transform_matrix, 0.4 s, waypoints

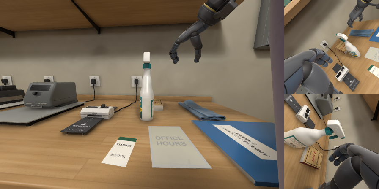R 418 -426 240, 21 -49 -85, 96 26 9, 56, tips 17 4 106, 26 76 107, 7 76 107. L 498 -24 370, 0 0 -100, -49 87 0, 83, tips 17 11 104, 26 -92 107, 7 -92 107. Head -40 9. Camera 238 -61 163, 76 -64 -15, -64 -77 0
right matrix: -0.175 0.962 0.210 0.418 0.835 0.258 -0.486 -0.426 -0.522 0.090 -0.848 0.240; gripper: 0.056; thumb: 0.017 0.004 0.106; index: 0.026 0.076 0.107; middle: 0.007 0.076 0.107
left matrix: -0.871 -0.492 -0.002 0.498 -0.492 0.871 -0.002 -0.024 0.002 -0.001 -1.000 0.370; gripper: 0.083; thumb: 0.017 0.011 0.104; index: 0.026 -0.092 0.107; middle: 0.007 -0.092 0.107
head: -0.700 0.150

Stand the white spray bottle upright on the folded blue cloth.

right matrix: -0.389 0.853 0.347 0.438 0.711 0.518 -0.476 -0.378 -0.586 0.061 -0.808 0.290; gripper: 0.049; thumb: 0.017 0.010 0.106; index: 0.026 0.071 0.107; middle: 0.007 0.074 0.107
left matrix: -0.871 -0.492 -0.002 0.498 -0.492 0.871 -0.002 -0.024 0.003 -0.001 -1.000 0.370
head: -0.701 0.150
